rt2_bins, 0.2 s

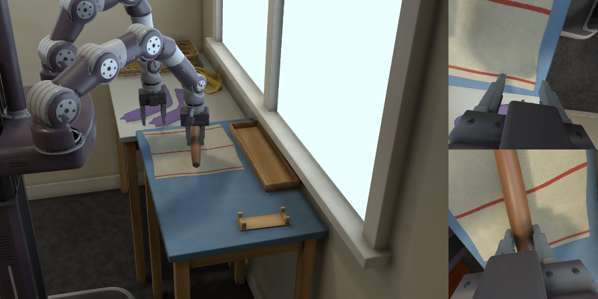R 476 124 74, 2 6 -100, 99 -16 1, 35. L 353 308 74, 0 0 -100, -100 -1 0, 62. Base. Camera 199 -1507 989, 20 84 -50, 98 -22 1

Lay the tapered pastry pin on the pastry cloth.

0 119 155 125 129 128 153 188 128 128 128 128 128 128 87 128 128 128
